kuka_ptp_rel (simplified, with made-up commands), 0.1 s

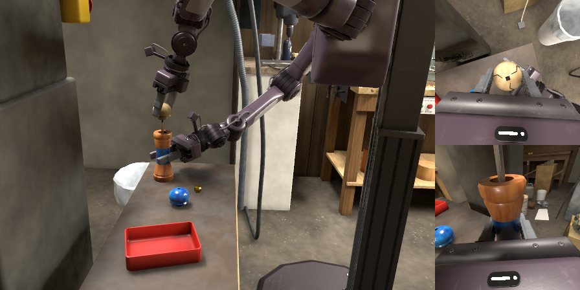R joints 32 12 -77 68 14 3 -141, 553 168 793, 62 76 -17, 77 -63 0, 40. L joints 114 39 -121 108 -58 -5 -31, 540 155 937, 34 -5 -94, -14 -99 0, 53. Torso joints 713. Base. Camera 101 1130 1195, 25 -91 -32, -96 -28 3

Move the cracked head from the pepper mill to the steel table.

R: PTP_REL {A1 0.01, A2 -0.04, A3 -0.01, A4 -0.05, A5 0.00, A6 -0.01, A7 -0.01}
R: GRIP(30.3)
L: PTP_REL {A1 0.70, A2 2.14, A3 -0.15, A4 1.40, A5 -0.72, A6 -0.36, A7 0.49}
L: GRIP(43.0)
